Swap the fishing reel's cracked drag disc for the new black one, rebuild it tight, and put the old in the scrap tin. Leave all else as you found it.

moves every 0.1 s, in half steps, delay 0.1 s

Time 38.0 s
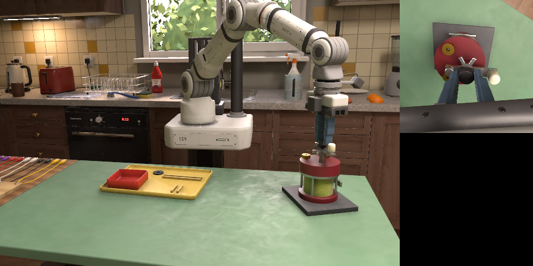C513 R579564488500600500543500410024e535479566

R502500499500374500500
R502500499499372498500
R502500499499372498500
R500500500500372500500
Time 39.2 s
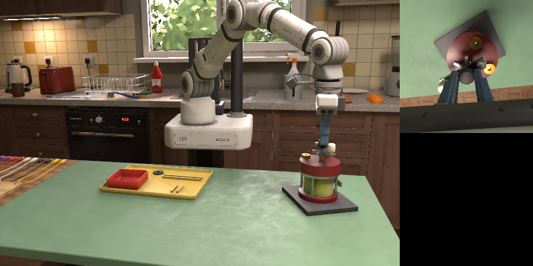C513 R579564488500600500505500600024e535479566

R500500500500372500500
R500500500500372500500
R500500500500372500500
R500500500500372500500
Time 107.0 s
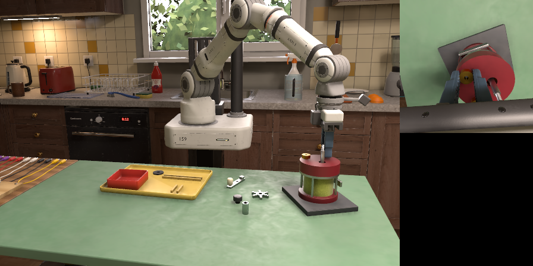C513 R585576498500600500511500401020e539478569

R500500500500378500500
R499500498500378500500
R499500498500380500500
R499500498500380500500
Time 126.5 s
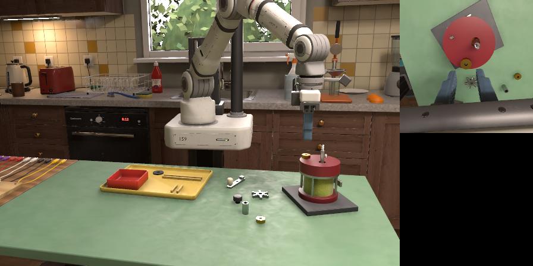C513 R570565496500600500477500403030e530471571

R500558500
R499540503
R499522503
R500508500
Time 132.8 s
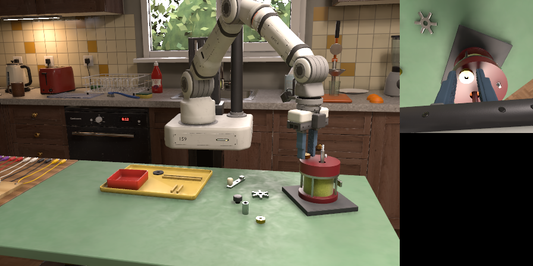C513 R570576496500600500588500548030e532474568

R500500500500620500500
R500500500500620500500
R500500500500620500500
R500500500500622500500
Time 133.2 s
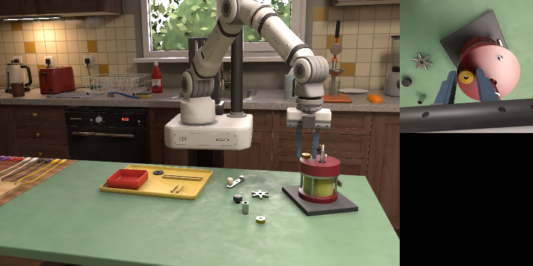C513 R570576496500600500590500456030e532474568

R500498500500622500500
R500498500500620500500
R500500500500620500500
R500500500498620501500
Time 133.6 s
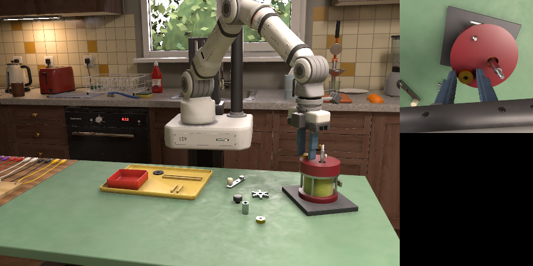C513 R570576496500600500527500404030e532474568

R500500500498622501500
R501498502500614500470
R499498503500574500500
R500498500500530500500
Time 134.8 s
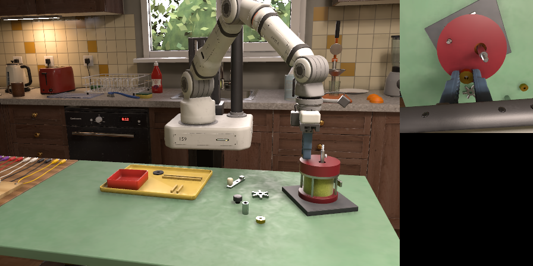C513 R570576496500600500503500400020e532474568

R500500500500380500500
R500500500502380499500
R500500500502378499500
R500500500502378499500
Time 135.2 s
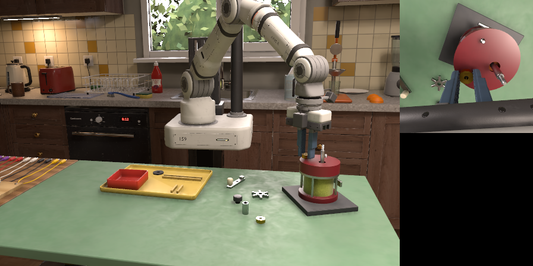C513 R570575496500600500577500436020e532474568

R500500500500380500500
R500500500500380500500
R500500500500380500500
R500500500500378500500
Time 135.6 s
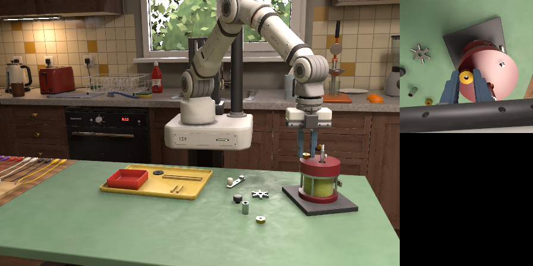C513 R570575496500600500599500515020e532474569

R500500500502378499500
R500500500502378499500
R500500500500380500500
R500500500500380500500
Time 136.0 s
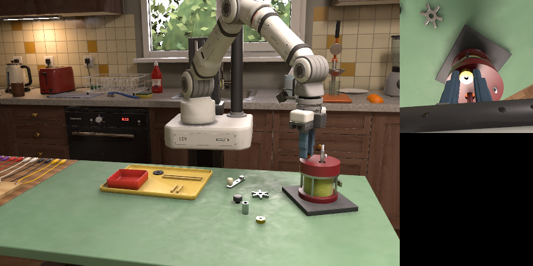C513 R570575496500600500554500584020e532474569

R500500500500380500500
R500500500500378500500
R500500500502378499500
R500500500502378499500
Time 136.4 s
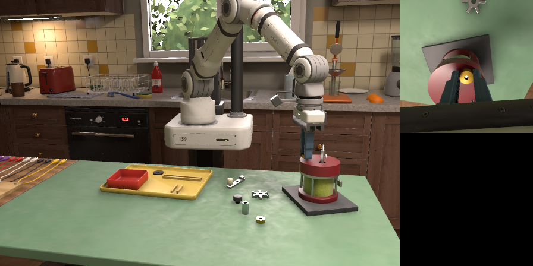C513 R570575496500600500473500596020e532474569

R500500500502380499500
R500500500500380500500
R500500500500380500500
R500500500500378500500
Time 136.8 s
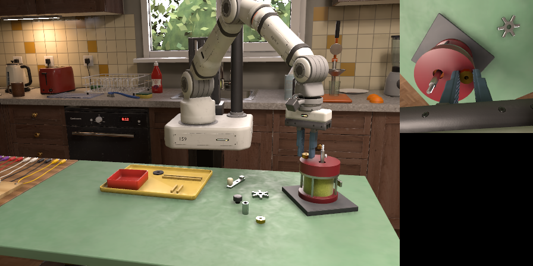C513 R570575496500600500410500544020e532474569

R500500500500378500500
R500500500500386500500
R500500500500426500500
hold
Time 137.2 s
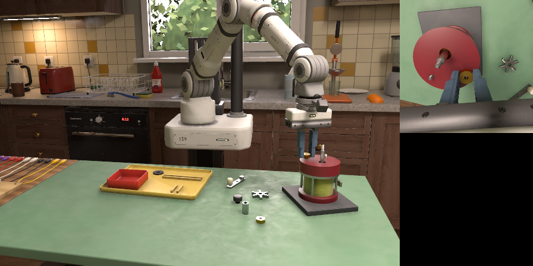C513 R570575496500600500403500476020e532474569

hold
hold
R500500500500500500510
hold
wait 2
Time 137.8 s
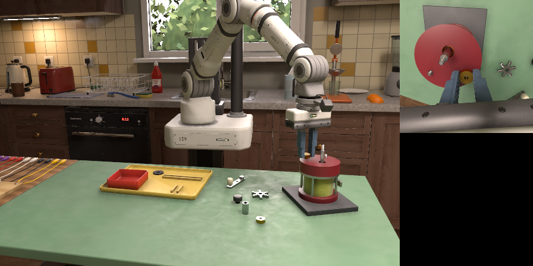C513 R570575496500600500404500470026e532474569

hold
hold
R500500500500526500500
R500500500500570500500
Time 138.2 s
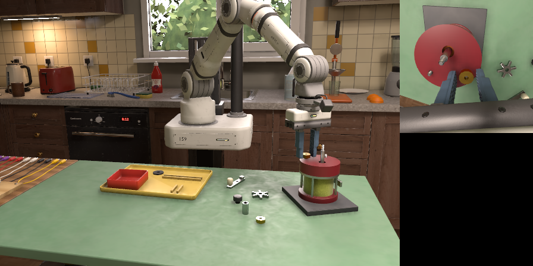C513 R570575496500600500403500476030e532474569

R500500500500606500500
R500500500500620500500
R500500500500622500500
R500498500500622500500
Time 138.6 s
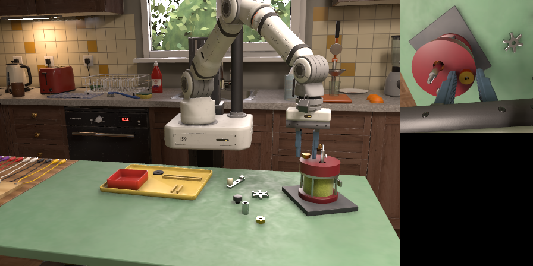C513 R570576496500600500414500551030e532474568

R500498500500622500500
R500498500500624500500
R500500500500624500500
R500500500500622500500
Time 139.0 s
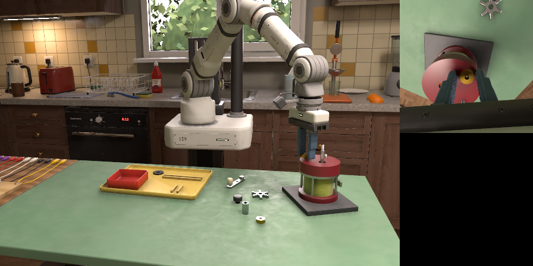C513 R570575496500600500483500599030e532474568

R500500500501622502500
R501500502501622502500
R501500502500622500500
R500498500498622501500
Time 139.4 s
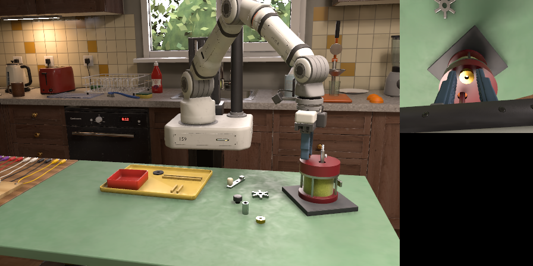C513 R570576496500600500563500577030e532474568

R498498501498622501500
R500500500500622500500
R500500500500622500500
R500500500500622500500
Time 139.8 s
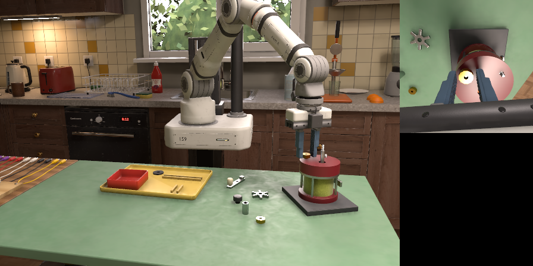C513 R570575496500600500600500503030e532474568

R500500500500622500500
R500500500500624500500
R500500500500624500500
R500500500500622500500
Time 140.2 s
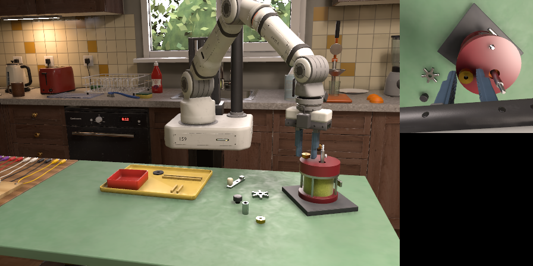C513 R570576496500600500567500426030e532474568

R500498500498596501470
R500498500498552501500
hold
hold
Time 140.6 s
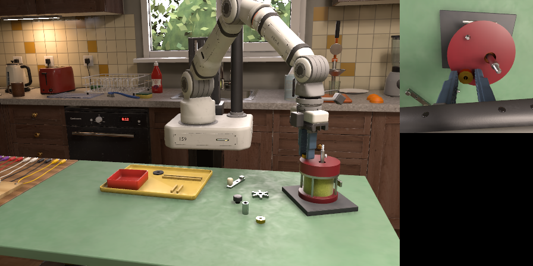C513 R570575496500600500529500404021e532474568

hold
hold
R500500500500474500500
R500500500500428500500
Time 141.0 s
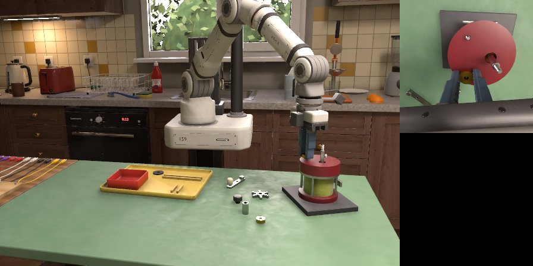C513 R570575496500600500530500405020e532474569

R500500500502392499500
R500500500502378499500
R500500500502378499500
R500500500500378500500
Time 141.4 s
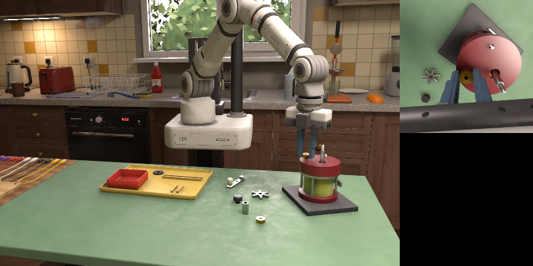C513 R570575496500600500591500459020e532474569

R500500500500378500500
R500500500500378500500
R502500499502378499500
R502500499502376499500
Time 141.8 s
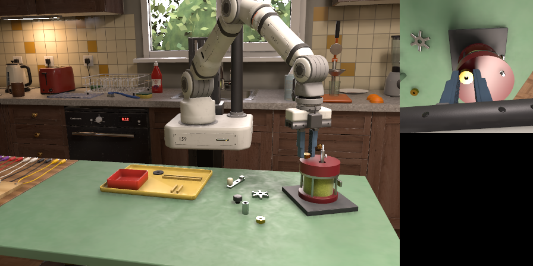C513 R570575496500600500591500541020e532474569

R502500499500376500500
R502500499500378500500
R502500499500378500500
R502500499500378500500
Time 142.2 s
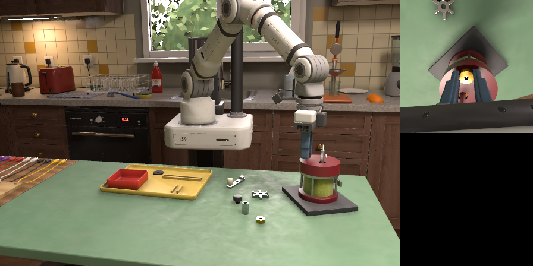C513 R570575496500600500528500596020e532474569

R502500499502378499500
R502500499502378499500
R500500500502376499500
R500500500500376500500
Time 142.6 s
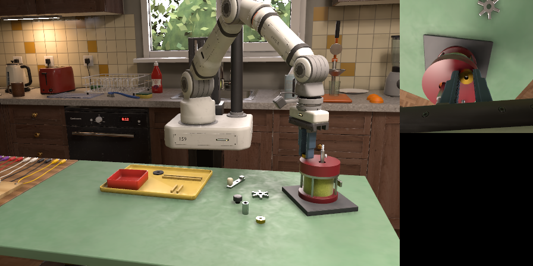C513 R570575496500600500446500584020e532474569

R500500500502378499500
R500500500502378499500
R500500500502378499500
R500500500500378500500
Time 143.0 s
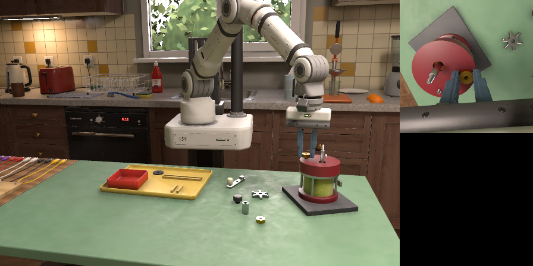C513 R570575496500600500401500514020e532474568

R500500500500402500500
R500500500500448500500
hold
hold
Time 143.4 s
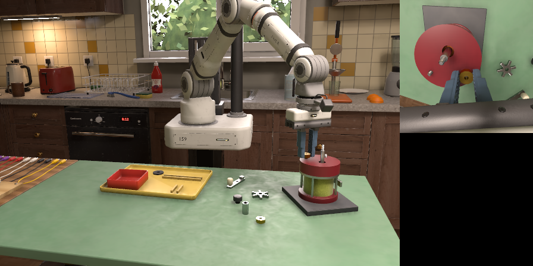C513 R570575496500600500404500470020e532474569

R500500500500500500510
hold
hold
hold
R500500500500508500500
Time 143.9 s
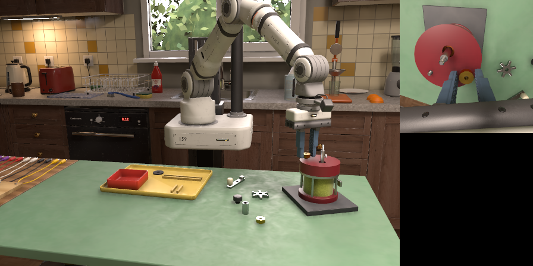C513 R570575496500600500405500470030e532474569

R500498500500548500500
R500498500500592500500
R500500500500616500500
R500500500500622500500
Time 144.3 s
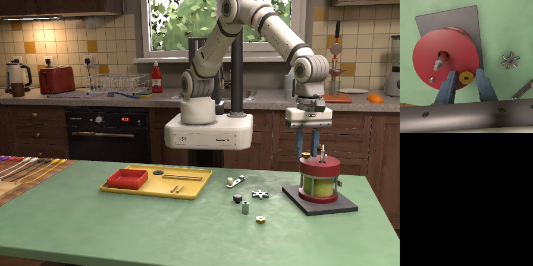C513 R570575496500600500400500501030e532474569

R500500500500622500500
R500498500498622501500
R500498500498622501500
R501500502500622500500
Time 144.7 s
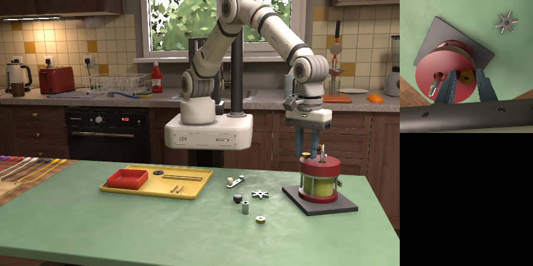C513 R570575496500600500444500583030e532474569

R501500502500622500500
R500500500500622500500
R500500500500622500500
R500500500500624500500
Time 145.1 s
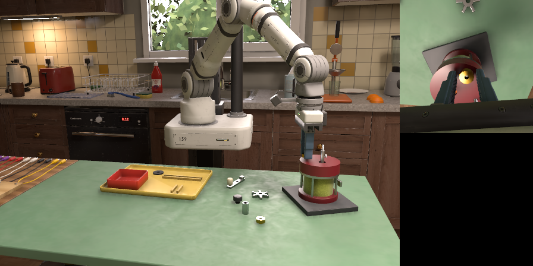C513 R570575496500600500525500597030e532474569

R500500500500624500500
R500500500500622500500
R500500500500622500500
R498498501500622500500
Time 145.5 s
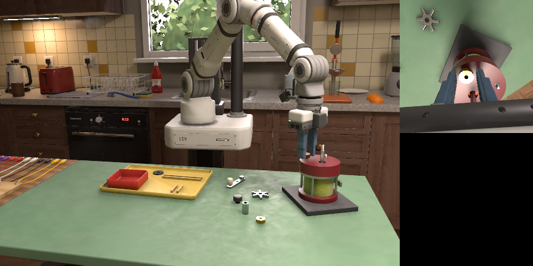C513 R570575496500600500585500553030e532474569

R500498500500622500500
R500498500500622500500
R500500500500622500500
R500500500500622500500
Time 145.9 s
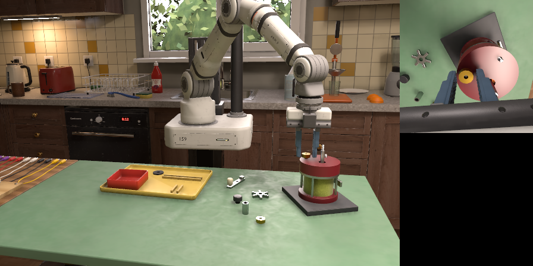C513 R570575496500600500592500461030e532474569

R501500502500622500500
R501500502500614500470
R500500500500576500500
hold
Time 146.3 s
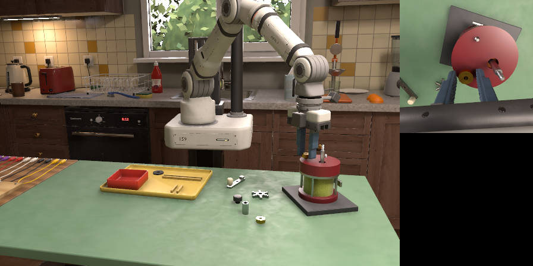C513 R570575496500600500535500406024e532474569

R499500498500506500500
R500500500500492500500
R500500500500454500500
R500500500500412500500
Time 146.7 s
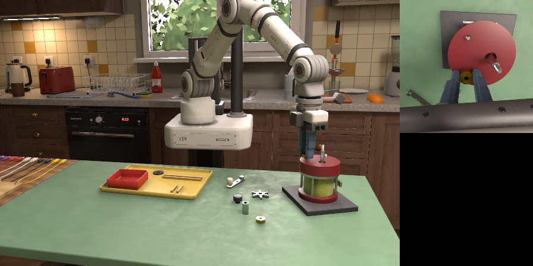C513 R570575496500600500533500406020e532474569

R500500500500388500500
R499498498500384500500
R499500498500382500500
R499500498500382500500
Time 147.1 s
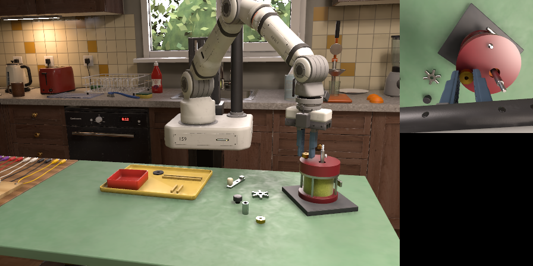C513 R570575496500600500584500446020e532474569

R501500497500384500500
R502500499500384500500
R502500499500382500500
R502500499500382500500
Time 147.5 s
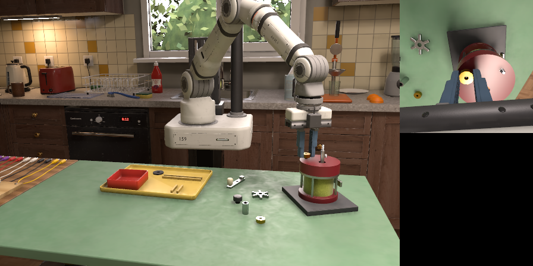C513 R570575496500600500594500535020e532474569

R502500499502382499500
R502500499502384499500
R502500499500384500500
R502500499500384500500
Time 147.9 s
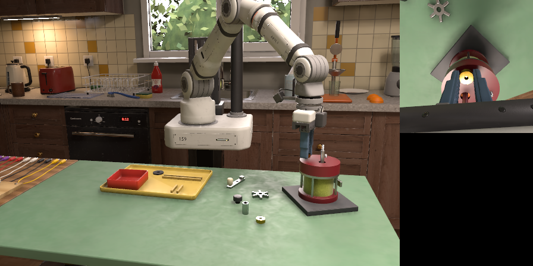C513 R570575496500600500539500592020e532474569

R502500499502382499500
R502500499502382499500
R502500499502382499500
R502500499500384500500
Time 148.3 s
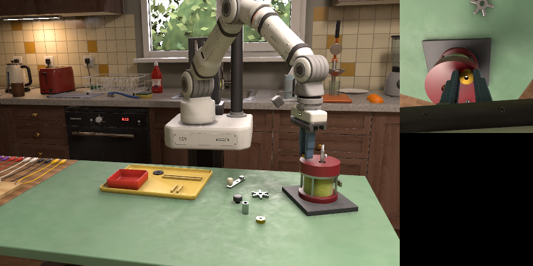C513 R570575496500600500459500591020e532474569

R502500499500384500500
R500498500500390500500
R500496500502428499500
R500492500502470499500
